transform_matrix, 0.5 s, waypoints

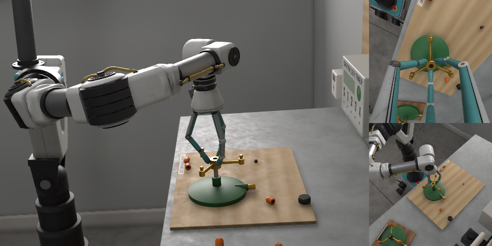R 507 -201 110, 5 0 -100, 99 -9 5, 23, tips 0 -16 198, 15 10 199, -17 11 199. Base. Camera 451 -1544 718, -1 94 -35, 100 -2 -8
matrix: 0.090 0.995 0.050 0.507 0.996 -0.089 -0.005 -0.201 0.000 0.050 -0.999 0.110; gripper: 0.023; thumb: 0.000 -0.016 0.198; index: 0.015 0.010 0.199; middle: -0.017 0.011 0.199
base: 0.000 0.000 0.000

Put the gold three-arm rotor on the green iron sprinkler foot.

matrix: 0.089 0.995 0.050 0.506 0.996 -0.089 -0.005 -0.201 0.000 0.050 -0.999 0.096; gripper: 0.021; thumb: 0.000 0.005 0.190; index: -0.022 -0.005 0.182; middle: 0.021 -0.008 0.181
